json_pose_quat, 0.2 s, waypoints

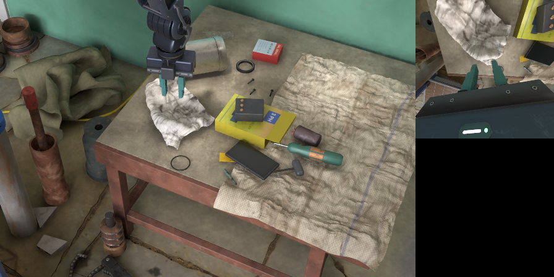R 863 -76 146, 0 0 -100, 64 -77 0, 31. Camera 172 -1022 1246, 44 51 -74, 76 -65 0
{"arm": {"position": [0.863, -0.076, 0.146], "rotation": [0.000, 0.940, 0.341, 0.000], "gripper": 0.031}}

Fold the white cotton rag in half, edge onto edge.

{"arm": {"position": [0.861, -0.009, 0.110], "rotation": [-0.001, 0.872, 0.489, -0.001], "gripper": 0.034}}
